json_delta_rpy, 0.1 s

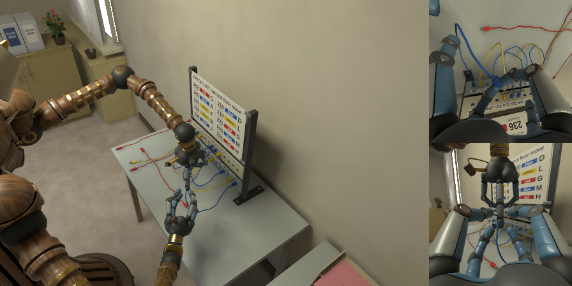R 622 -115 1023, 52 80 30, 71 -21 -68, 50, tips 0 -35 178, 35 0 179, 0 35 179, -35 0 179. L 711 26 1042, 17 26 -95, -84 54 -1, 9, tips 0 13 162, 116 0 177, 0 -15 162, -116 0 177. Base. Camera 374 -920 2049, 33 68 -65, 91 -42 2

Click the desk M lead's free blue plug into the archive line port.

{"right": {"position": {"x": 1.9, "y": 3.0, "z": 1.0}, "grip": 0.24, "thumb": {"thumb_x": 0.0, "thumb_y": 2.0, "thumb_z": 0.0}, "index": {"index_x": -1.7, "index_y": 0.0, "index_z": 0.0}, "middle": {"middle_x": 0.0, "middle_y": -2.3, "middle_z": 0.0}, "ring": {"ring_x": 2.6, "ring_y": 0.0, "ring_z": 0.0}}, "left": {"position": {"x": -1.0, "y": -2.1, "z": -0.9}, "grip": 0.00}}
